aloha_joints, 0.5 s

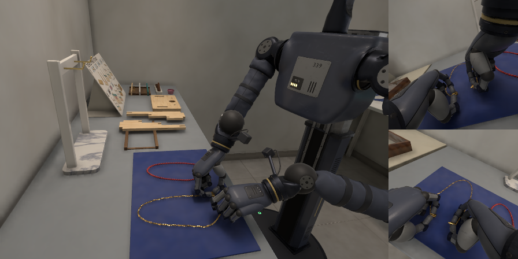R joints 29 1 -48 97 7 -87 66, 501 79 814, -11 33 -94, 98 -13 -17, 0, tips 17 36 106, 19 54 108, 7 44 65, -10 42 58, -22 41 52. L joints 3 34 -28 117 11 -42 43, 514 138 815, 33 -34 -88, -93 7 -37, 0, tips 18 -36 106, 20 -54 108, 7 -45 63, -10 -43 56, -22 -42 51. Torso joints 680. Base. Camera 803 482 1249, -44 -79 -42, -89 46 8
[0.058, 0.601, -0.481, 2.034, 0.194, -0.732, 0.759, 0.00, 0.018, -0.036, 0.106, 0.020, -0.054, 0.108, 0.007, -0.045, 0.063, -0.010, -0.043, 0.056, -0.022, -0.042, 0.051, 0.502, 0.015, -0.830, 1.689, 0.116, -1.519, 1.148, 0.00, 0.017, 0.036, 0.106, 0.019, 0.054, 0.108, 0.007, 0.044, 0.065, -0.010, 0.042, 0.058, -0.022, 0.041, 0.052, 0.680, 0.000, 0.000, 0.000]

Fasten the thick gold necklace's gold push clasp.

[0.060, 0.571, -0.492, 2.035, 0.167, -0.749, 0.760, 0.00, 0.020, -0.043, 0.103, 0.021, -0.047, 0.103, 0.007, -0.045, 0.063, -0.010, -0.043, 0.056, -0.022, -0.042, 0.051, 0.515, -0.023, -0.845, 1.645, 0.093, -1.517, 1.173, 0.00, 0.018, 0.039, 0.104, 0.019, 0.051, 0.106, 0.007, 0.044, 0.064, -0.010, 0.042, 0.057, -0.021, 0.041, 0.053, 0.679, 0.000, 0.000, 0.000]
